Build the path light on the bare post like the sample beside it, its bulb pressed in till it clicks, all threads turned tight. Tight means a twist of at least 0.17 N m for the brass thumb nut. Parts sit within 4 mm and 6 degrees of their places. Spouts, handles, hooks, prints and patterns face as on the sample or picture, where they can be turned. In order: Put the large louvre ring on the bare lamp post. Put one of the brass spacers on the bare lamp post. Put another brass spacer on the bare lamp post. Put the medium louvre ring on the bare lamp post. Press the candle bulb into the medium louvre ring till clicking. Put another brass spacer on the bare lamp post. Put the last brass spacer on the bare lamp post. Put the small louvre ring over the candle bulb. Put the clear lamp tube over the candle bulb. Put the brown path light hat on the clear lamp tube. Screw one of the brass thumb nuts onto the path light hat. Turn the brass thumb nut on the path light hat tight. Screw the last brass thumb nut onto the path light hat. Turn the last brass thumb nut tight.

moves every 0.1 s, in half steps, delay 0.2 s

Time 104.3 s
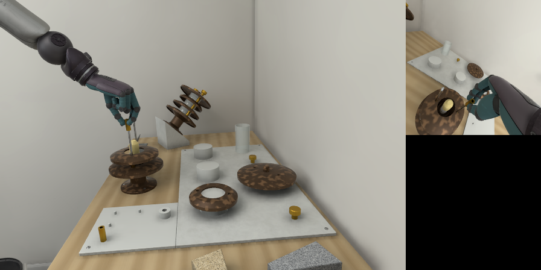C517 R443540426510599509599490506004t514536625i524555626m507555625r490543556l478542551e349432403

R498572498
R498558498
R498542498
R498522498
hold
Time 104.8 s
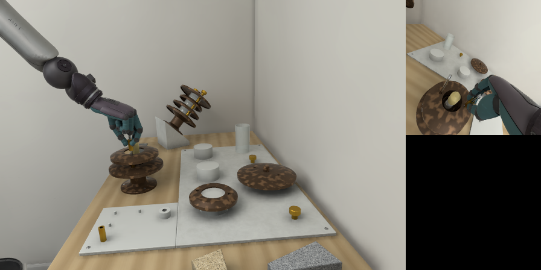C517 R443555426510599509599490506004t514536624i524555626m507555625r490543556l478542551e355439415

hold
Rt501508498i499496498m499495498
Rt501509497i499495498m499495497
Rt501507498i499496498m499496498
R498498498t500502500i500499500m500499500
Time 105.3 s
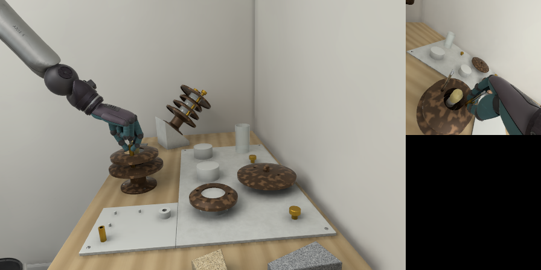C517 R443557426510599509599489506003t514537624i524555625m506555625r490543556l478542551e356440416

R498494498t500499500i500501500m501502500
Rt500497500i500503500m501504500
Rt500495500i500505500m501505500
hold
Rt500498500i500504500m500503500r500499502l500499501
Rr500496503l501497503
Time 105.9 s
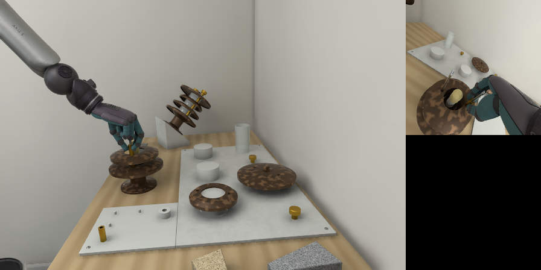C517 R443556426510599509599490506012t514533624i524559626m507560625r490543556l478542551e356439415

R498496498t501496500i499505500m499505500r500499505l501498505
R498484498t501491500i499509500m500509500r500499504
R498464498r500501505l500500502
R498436498m500505500l500500502
R498412496r500501503
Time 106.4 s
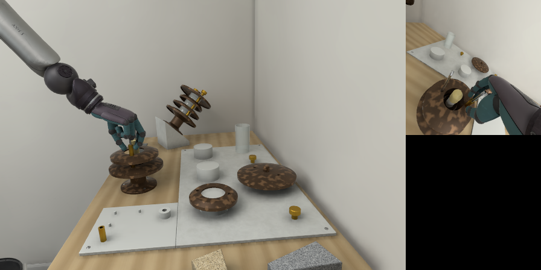C517 R443555426510599509599490506026t515526625i523568626m506568625r490541561l479539556e355438414

R497396488500504500500r500500502l500500502
R495398474500510500500
R494446444502522502500r500499501l500500502
R491506416502534502500r500499501
R491556396502542502500l501500501
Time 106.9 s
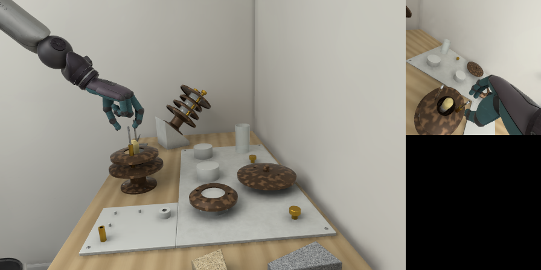C517 R443536423510599509599489502033t515523624i523571626m506571625r490541565l478539558e345429399

R490574392502544502500
R490576390504544502500
R488576389504544502500
R488576389504544500500
R488578391502544500500
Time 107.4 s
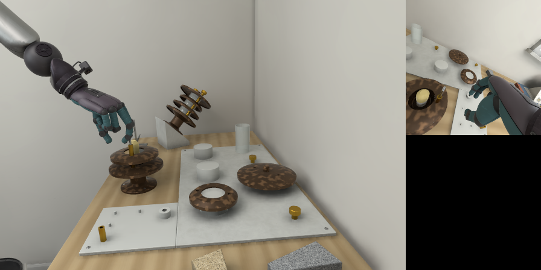C517 R442548402511599508596492472033t515523624i523571626m506571625r490540566l479539559e350435412

R488578393502544500500e574564556
R491576394502544500500e581566544
R490572403504540500500e580566532
R491564414504534500500e575562522
R492554441502524500500e560552518
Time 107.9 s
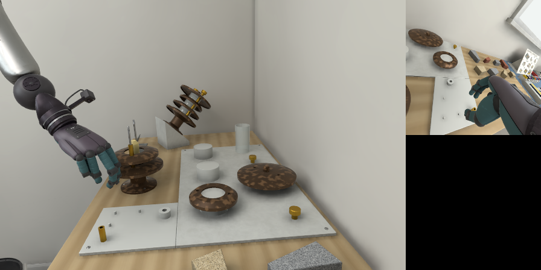C517 R440565379513599506582493443033t515523624i523571626m506571625r490540566l479539559e366448422

R494542464500514500500e542542514
R496524484e523526510
Re509514507
hold
hold
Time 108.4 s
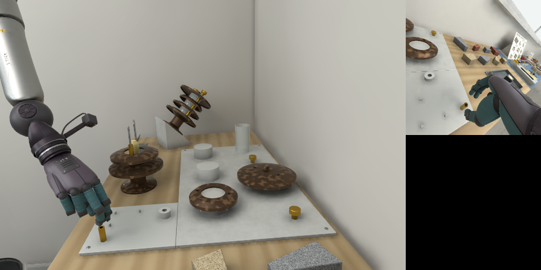C517 R439575369514599505573493432033t515523624i523571626m506571625r490540566l479539559e375456424

R498500500
hold
hold
hold
R498498498
hold
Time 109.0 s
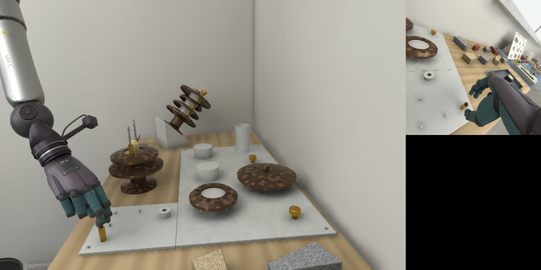C517 R439575369514599505573493432033t515523624i523571626m506571625r490540566l479539559e375457425

hold
R498508500t500505500i500494500m500495500
R500518502
R500530502502500500500t500505500i500494500m500495500
R500536500t500505500i500494500m500495500
R500534498t500504500i500494500m500495500
R498528498t500504500i500494500m500495500
R498516498t500505500i500494500m500495500
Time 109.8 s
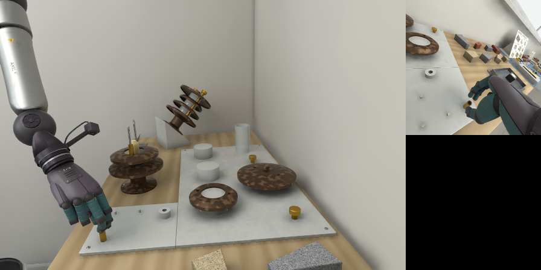C517 R439581369514599506573494432017t515530624i523561626m506563625r490540566l479539559e379462426

Rt500505500i500494500m500495500
Rt500505500i500494500m500495500
Rt499500500i500498499m500495500
Rm500495500
Rt501505498i499495498m500499499
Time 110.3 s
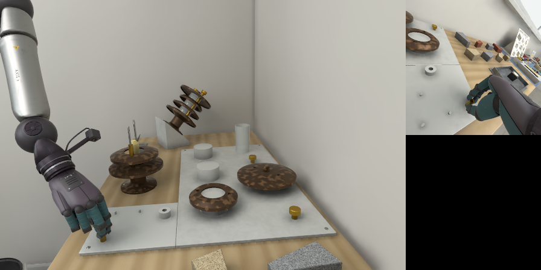C517 R439583369514599506573494432006t515534625i524555626m506556626r490540566l479539559e380464427

Rt502511497i499494499m500499499r500500498l500500499
Rt502512497i499494499m500499498r500500497l500500497
Rm500497498l501500497
Rt501508498i498493498r500500497
Rm499496498r500500497l501501498
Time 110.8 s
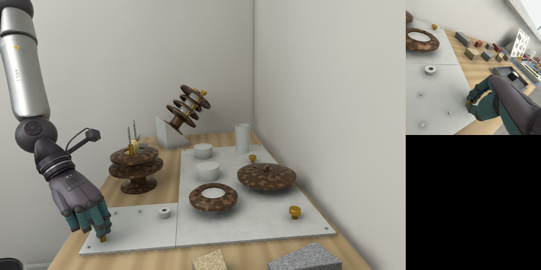C517 R439583369514599506573494432003t515536624i524555626m507555625r490540563l479539557e380464427

R498496498t502509497l500500498
R498484498r500500497l500500498
R498468500l500500498
R496450502500498500500t503510497i499493497r500501497l500501498
R497436510500494500500l500501498
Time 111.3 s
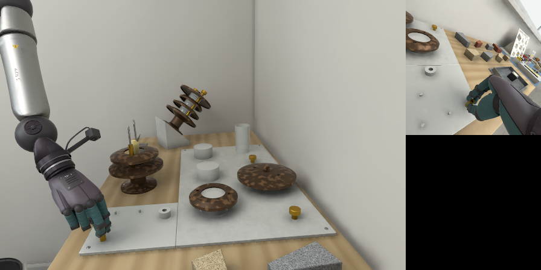C517 R439581369514599506573494432003t514536624i524554627m506555625r490540559l479539554e379462426

R499420530500484500500i498493497
R502408554498474500500r499501499l500501499
R502398574498464500500r499501499l500501499
R499396583498458500500t503511497
R501394588498456500500i498492497r500501499
